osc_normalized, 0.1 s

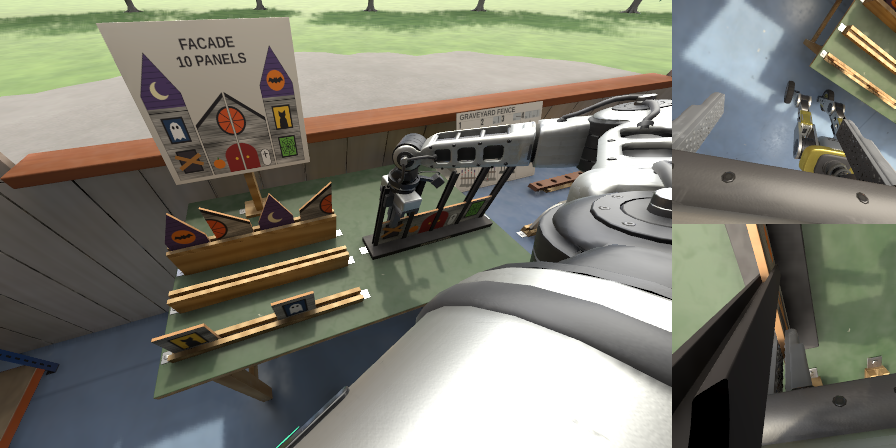R 352 -427 103, 0 0 -100, -95 32 0, 5. L 400 331 559, 0 0 -100, 0 -100 0, 110. Base. Head -37 47. Camera 103 -48 552, 55 -41 -73, -60 -80 0

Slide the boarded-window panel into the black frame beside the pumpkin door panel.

[0.000, 0.000, 0.000, 0.000, 0.000, 0.000, 0.41, 0.000, 0.000, 0.000, 0.000, 0.000, 0.000, -1.00, 0.000, 0.000, 0.000, 0.000, 0.000]
